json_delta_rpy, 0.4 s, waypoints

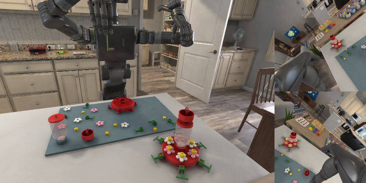R 583 -126 456, 0 0 -100, 100 0 0, 96, tips 15 -12 123, 21 106 124, 4 106 125, -13 107 122, -28 104 102. L 419 283 402, 0 0 -100, -100 0 0, 96, tips 15 12 123, 21 -106 124, 4 -106 125, -13 -107 122, -28 -104 102. Base. Camera 1160 -195 462, -87 29 -39, 31 95 2

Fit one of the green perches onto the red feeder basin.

{"right": {"position": {"x": -0.2, "y": -0.2, "z": 0.3}, "rotation": {"roll": 0.1, "pitch": -0.1, "yaw": 0.0}}, "left": {"position": {"x": -0.2, "y": -0.3, "z": 0.4}, "rotation": {"roll": -0.1, "pitch": 0.0, "yaw": 0.0}, "grip": 0.82, "index": {"index_x": -4.2, "index_y": 0.0, "index_z": 0.0}, "middle": {"middle_x": 1.0, "middle_y": 54.1, "middle_z": -23.0}, "ring": {"ring_x": 0.0, "ring_y": 47.2, "ring_z": -10.0}, "little": {"little_x": 3.0, "little_y": 33.0, "little_z": 6.0}}, "base": {"forward": -0.8, "left": -0.8, "turn_left": 0.0}}
